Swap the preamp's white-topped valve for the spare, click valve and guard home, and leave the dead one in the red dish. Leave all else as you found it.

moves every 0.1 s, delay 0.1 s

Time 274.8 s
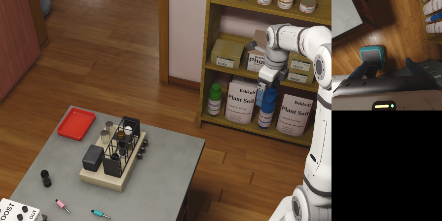C546 R586774534501600500559499581110e596671453

hold
B503500502
B511500508
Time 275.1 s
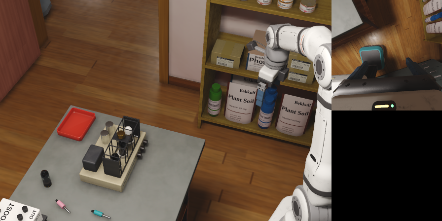C546 R586773534501600500559499581110e596671453

B522500518
B531501529
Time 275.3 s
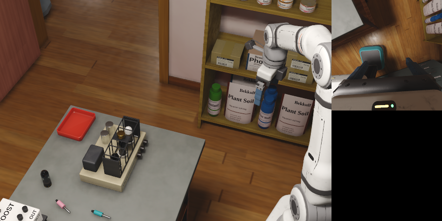C546 R583773536500600500558499581110e594671454

R497501501 B539501537
B543502544
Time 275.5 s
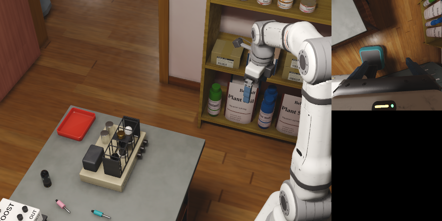C546 R573774539501600500556499583110e588671458

B546502548
B545503549
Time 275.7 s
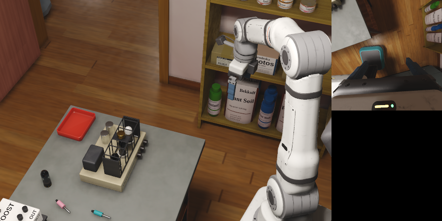C546 R559774543501600500552499585110e579671462

B540503546
B533504539
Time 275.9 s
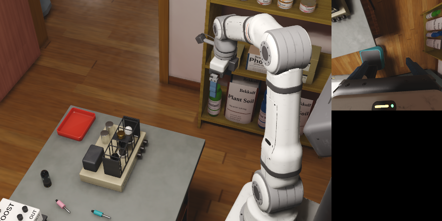C546 R544774546501600500547499588110e569671466

B524505527
B513506512
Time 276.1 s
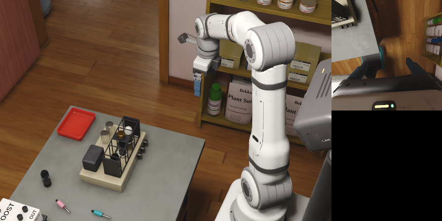C546 R532774547501600500542499591110e560671469

R502499500
hold
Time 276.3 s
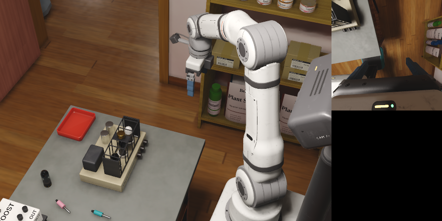C546 R529774548501600500541499591110e556671470

hold
hold
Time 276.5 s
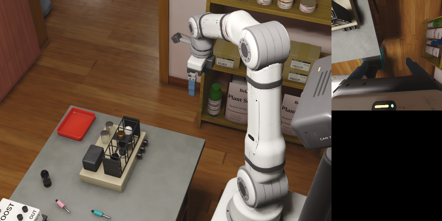C546 R530773547501600500541499591110e557671470

hold
hold
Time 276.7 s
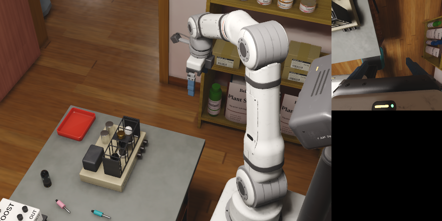C546 R530773548501600500541499591110e556671470

hold
hold
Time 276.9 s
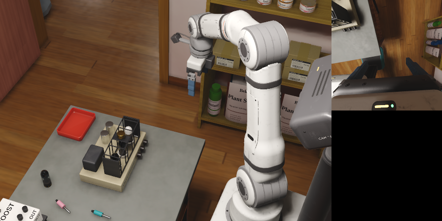C546 R530773548501600500541499591110e556671470

R493501495500500500460 B500500500
R483502489500500500460
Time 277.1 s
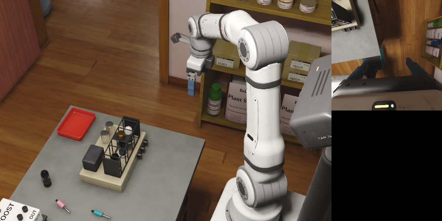C546 R529773548501600500541499591110e556671470

R471504481500499500460
R464505476500498500460
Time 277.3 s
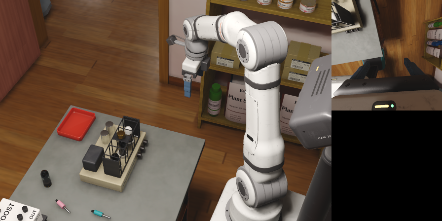C546 R524774545501600500541499591095e555671470

R459505473500498500460
R456506471500498500465
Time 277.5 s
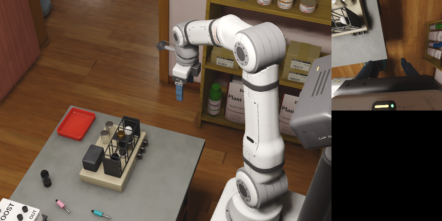C546 R516775539501600501540499592077e554670468

R456507471499497501500
R456506471499497501500
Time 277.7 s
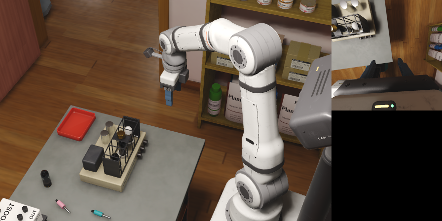C546 R507777533501600501538499592059e551670466

R456506471499497501500
R456506471500497500500
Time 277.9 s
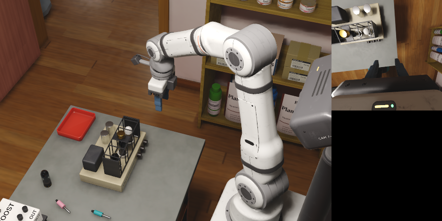C546 R497778527501600500536499593046e548671466

R456506472500498500500
R456506472499498501500
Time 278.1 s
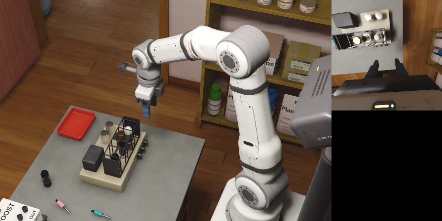C546 R488779520501600501534499594046e545671465

R457506472499498501500
R460506474500498501500
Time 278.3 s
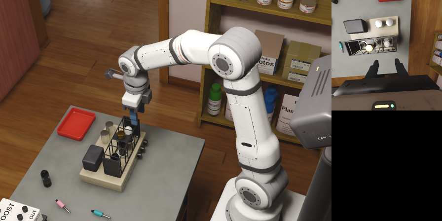C546 R478781514501600500533500594046e540672465

R469504480
R480503487
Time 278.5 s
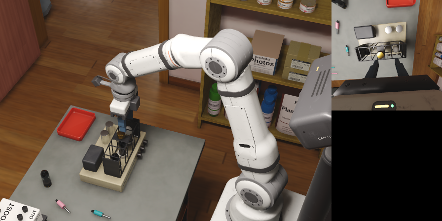C546 R470782509500600501531499595046e536674465

R491501494
R497500498
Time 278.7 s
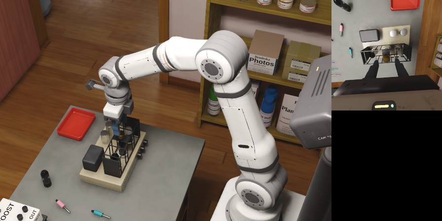C546 R466782507500600501531499595046e533675464

hold
hold
R502507500500500500490
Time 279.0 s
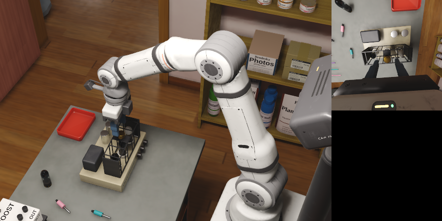C546 R466782507500600500531500595046e533675464

R504514501
R503518501
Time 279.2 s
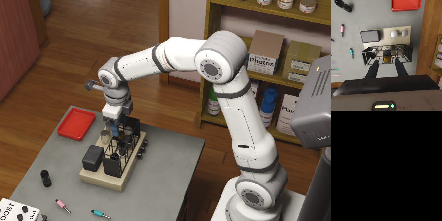C546 R466783507500600500531500595046e532675465

R501518500
R500515500
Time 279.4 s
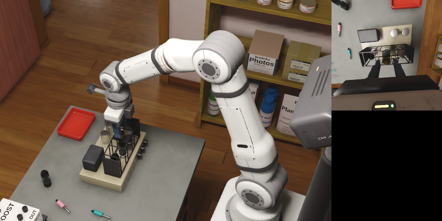C546 R467787507500600500531500595036e531676466

R500510500
R500505500
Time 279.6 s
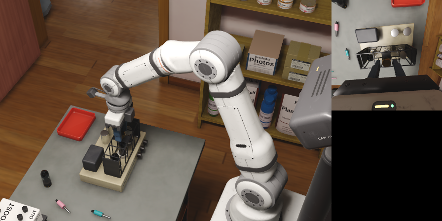C546 R467791507500600500531500595036e529676467

hold
hold
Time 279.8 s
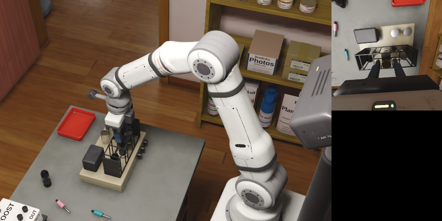C546 R467792507500600500531500595036e529677467

R500500500500500500464
hold
hold
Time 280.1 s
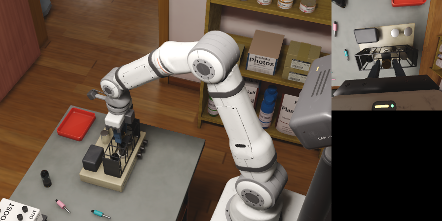C546 R467792507500600500531500595036e529677467

hold
hold
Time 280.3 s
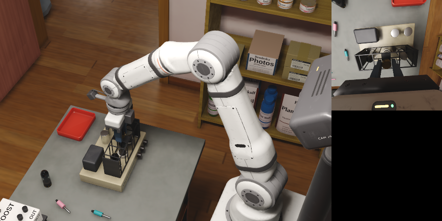C546 R467792507500600500531500595025e529677467

hold
hold
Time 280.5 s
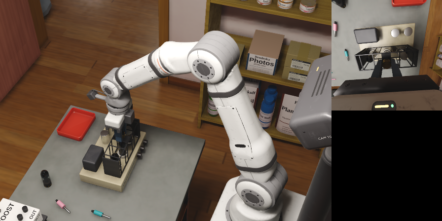C546 R467792507500600500531500595024e529677467

hold
R502495500
R502490500
R503481500
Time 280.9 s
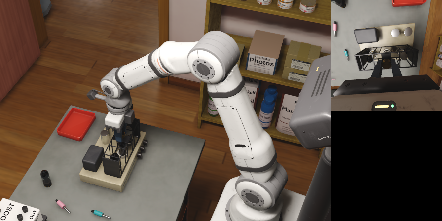C546 R467792507500600500531500595024e529677467

R501476500
R500465500
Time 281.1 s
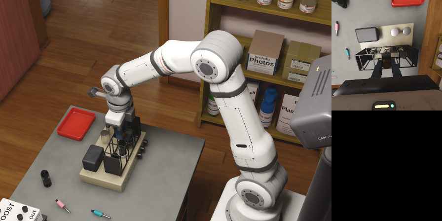C546 R467788507500600500531500595024e531676466

R501456500
R506458499
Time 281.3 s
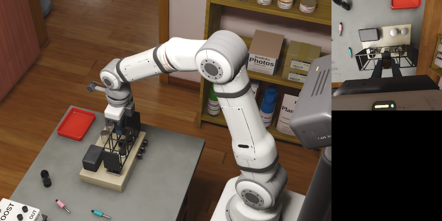C546 R467782507500600500531500595024e534674464

R513467499
R525484499
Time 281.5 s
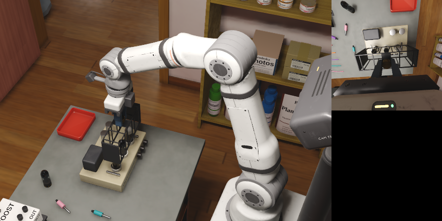C546 R468772506500600501532500595024e538672461

R538500498
R543513498
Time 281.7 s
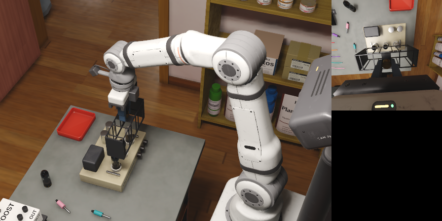C546 R473768506500600500531500595024e543671459

R542522499
R536532499
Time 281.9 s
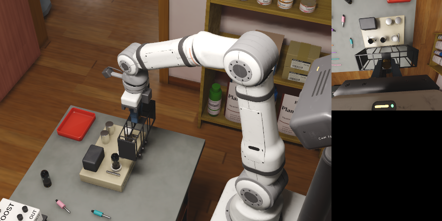C546 R483771506500600500532500595024e549669456

R529539499
R517543499
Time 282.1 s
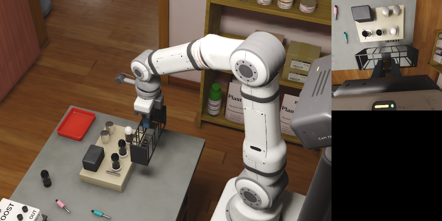C546 R491777505500600500531500595024e551669456

R506543500
R501535500
